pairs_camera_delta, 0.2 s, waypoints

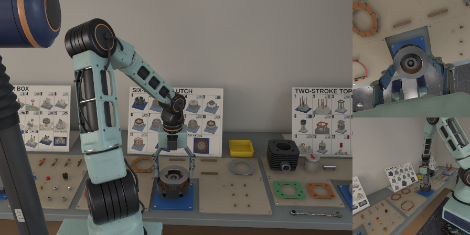R -8 196 1174, 2 88 48, 100 0 -5, 107. Base. Camera 824, -2 -88 -47

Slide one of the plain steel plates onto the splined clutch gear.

position x=-2 y=+7 z=+1 rotation rx=-0.2 ry=+0.0 rz=+0.4 grip=-3
